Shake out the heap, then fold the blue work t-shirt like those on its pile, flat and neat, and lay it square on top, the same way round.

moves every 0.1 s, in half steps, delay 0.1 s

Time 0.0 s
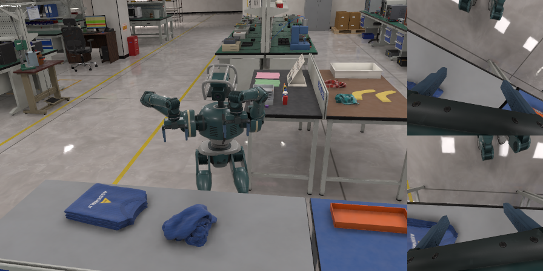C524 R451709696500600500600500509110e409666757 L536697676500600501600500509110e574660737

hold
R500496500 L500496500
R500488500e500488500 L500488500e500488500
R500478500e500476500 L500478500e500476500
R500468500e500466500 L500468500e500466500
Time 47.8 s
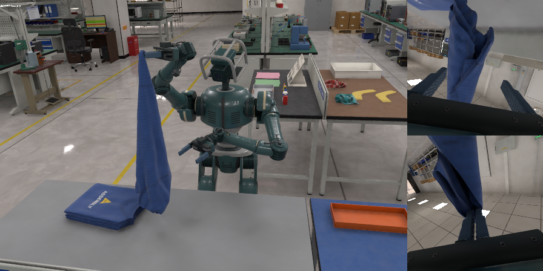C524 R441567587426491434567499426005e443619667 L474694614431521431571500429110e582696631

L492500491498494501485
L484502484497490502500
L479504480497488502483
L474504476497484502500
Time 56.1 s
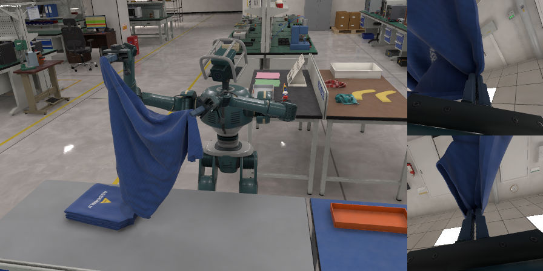C524 R398575603477499403597501477005e401641693 L482628585435504424550428452003e590645630

R475540524502484499500 L501422504484508487500
R478542525502482499500 L499424506483508485500e501448523
R480544523502482499500 L499426506482510483500
R483546526503482501500 L499430506482510483500
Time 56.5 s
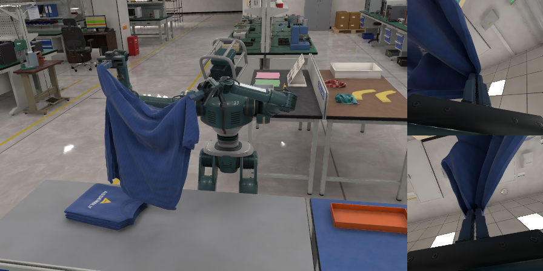C524 R392583608490501401599500490005e395649700 L482611586430503429539418459003e590634634

R490550524503482501500 L499436506482510483500
R494550523503482501500 L499442506483510485500
R501552523503482501500 L499446506483510485500
R512556521503482501500 L497450507484510487500
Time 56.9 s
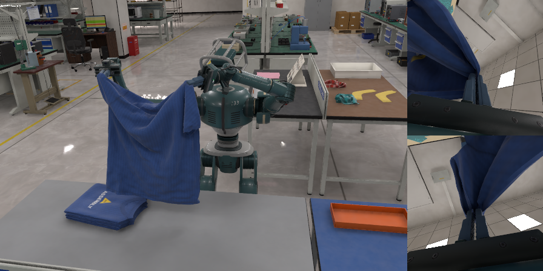C524 R389594613503503400600501503005e391656709 L481596587425503434525409468003e589626638

R523560520503484501500 L491454508486508490500
R534564518504486499500 L486460507488506493500
R540564516504488499500 L483464507489506495500e478482510
R545562513503490501500 L481468511489506495500e476484511
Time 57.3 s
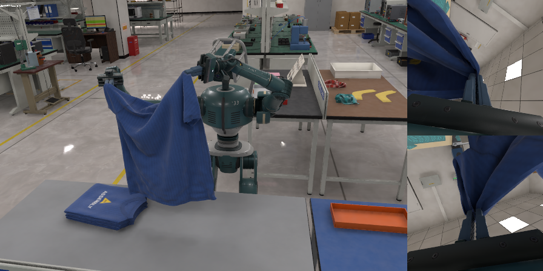C524 R394607618515505401599501515005e389662721 L480586588421502438516404476003e585622641

R547562512503490501500 L481472511489504495500
R548560511503488501500 L480476509489504495500
R548560511503490501500 L477476508491504497500
R548560511503490501500 L477478508492504496500
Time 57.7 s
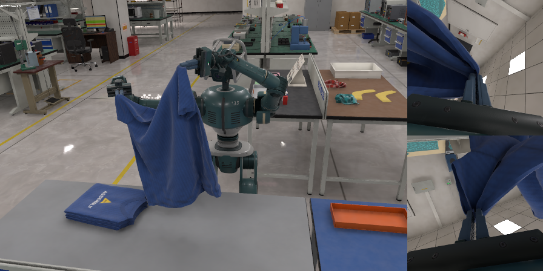C524 R404621621523507403597501523005e390664733 L475580590419501441511402483003e579620642

R549560513503490501500 L480480509492504496500
R549560513503490501500 L480482509491504497500
R548560514503490501500 L480484506491506497500
R544560516503490501500e507506532 L482486505492506496500
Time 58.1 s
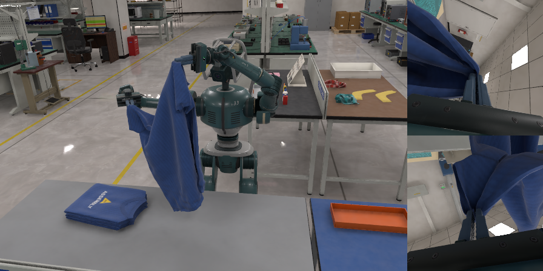C524 R414634624529509405596501529005e392664743 L470576592417500444507401489003e573619644

R541562518503490501500 L484486506492504496500
R538564520503490501527 L486488505491504497500
R536566524503492501500 L489488505492504496500
R532564526503494501540 L491490501495504496500
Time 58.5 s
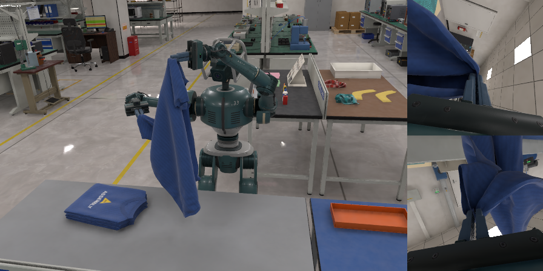C524 R424648627536510407593500536009e394665750 L467573593415499447504400495003e568618644

R530564530503494501540 L492490503496502498500
R528562531503494501540 L492492503496502498500
R525556529503496501540 L495492503497502499500
R521546524503496501540 L497496502497502499500
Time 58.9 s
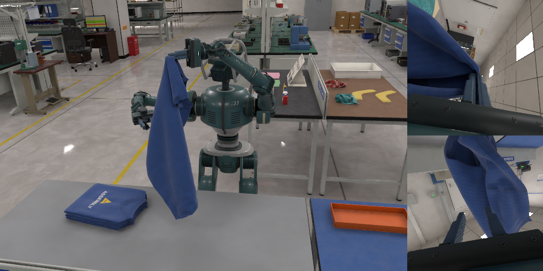C524 R430662634540512409592500540045e397667758 L465571594414500449501400498003e565618646

R515534519501498502534 L497496499497502499500
R509524513501498502500 L497498499497502499500
R504514507
hold
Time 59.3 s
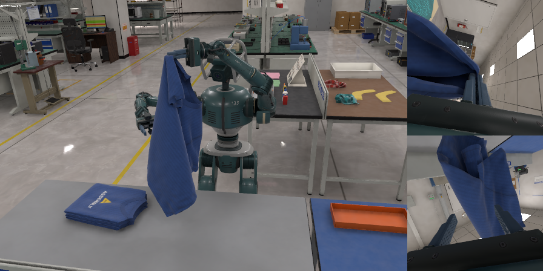C524 R434670638541513410591500542081e400669762 L464570594413500450500400500003e563618646

hold
hold
hold
hold
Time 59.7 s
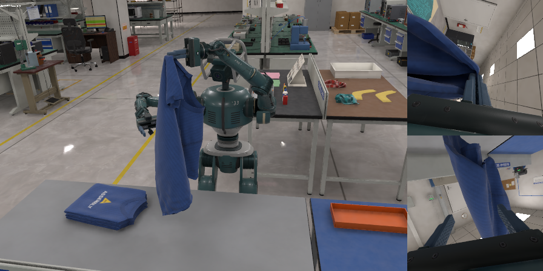C524 R434671639542514410591500542088e400669763 L464570594413500450500400500003e563618646

hold
hold
hold
hold
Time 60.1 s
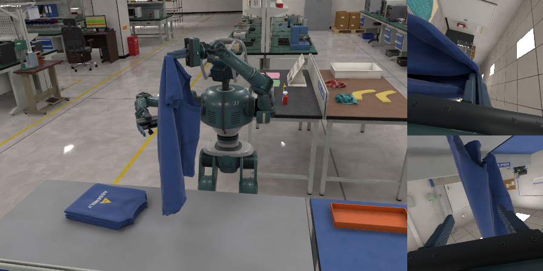C524 R434671638542514410591500542088e400669763 L464570594413500450500400500003e563618646

hold
hold
hold
hold
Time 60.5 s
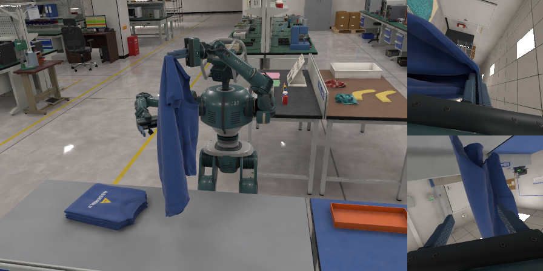C524 R434671638542514410591500542088e400669763 L464570594413500450500400500003e563618646

hold
hold
hold
hold
